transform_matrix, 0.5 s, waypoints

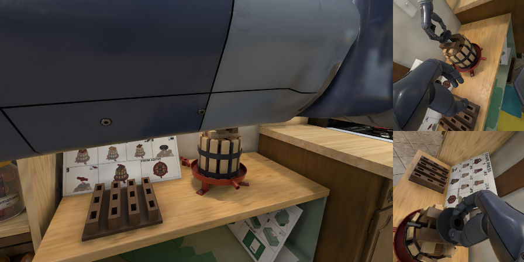R 455 -194 297, -2 3 -100, 71 71 1, 26, tips 15 25 124, 24 66 125, 5 67 125, -10 42 56, -22 42 51. L 358 119 342, 0 0 -100, -26 97 0, 32, tips 15 -24 124, 24 -70 125, 6 -70 125, -10 -40 66, -21 -39 59. Base. Camera 99 425 383, 59 -77 -23, -79 -61 4
right matrix: -0.705 0.709 -0.022 0.455 0.708 0.705 0.030 -0.194 0.037 0.006 -0.999 0.297; gripper: 0.026; thumb: 0.015 0.025 0.124; index: 0.024 0.066 0.125; middle: 0.005 0.067 0.125; ring: -0.010 0.042 0.056; little: -0.022 0.042 0.051
left matrix: -0.966 -0.260 -0.001 0.358 -0.260 0.966 0.002 0.119 0.001 0.002 -1.000 0.342; gripper: 0.032; thumb: 0.015 -0.024 0.124; index: 0.024 -0.070 0.125; middle: 0.006 -0.070 0.125; ring: -0.010 -0.040 0.066; little: -0.021 -0.039 0.059
base: 0.000 0.000 0.000

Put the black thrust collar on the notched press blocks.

right matrix: -0.705 0.709 -0.021 0.454 0.709 0.705 0.030 -0.194 0.036 0.006 -0.999 0.273; gripper: 0.011; thumb: 0.016 0.046 0.118; index: 0.022 0.055 0.122; middle: 0.005 0.056 0.121; ring: -0.011 0.042 0.056; little: -0.021 0.042 0.051
left matrix: -0.966 -0.260 -0.001 0.357 -0.260 0.966 0.002 0.119 0.001 0.002 -1.000 0.342; gripper: 0.031
